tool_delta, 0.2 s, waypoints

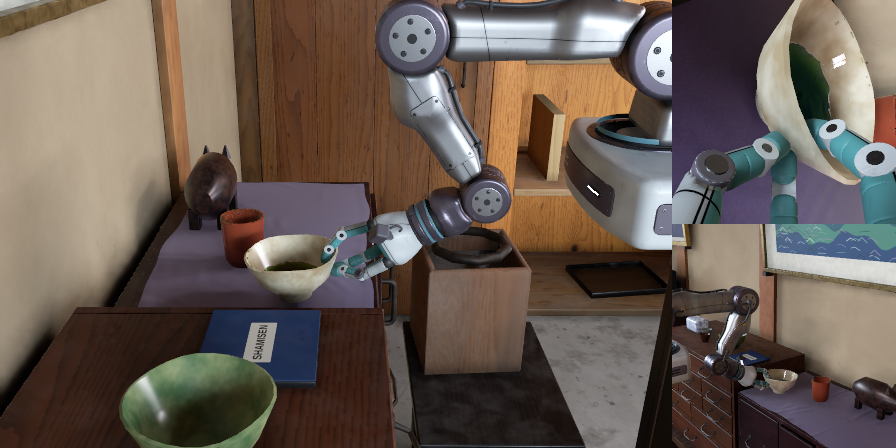R -2 456 909, -86 51 8, -17 -43 89, 4, tips 0 -3 122, 15 8 124, -6 3 122. Camera 516, 0 39 92, 100 1 0

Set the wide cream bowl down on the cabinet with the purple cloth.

R493495505500500500496t500509495i485492491m511493493
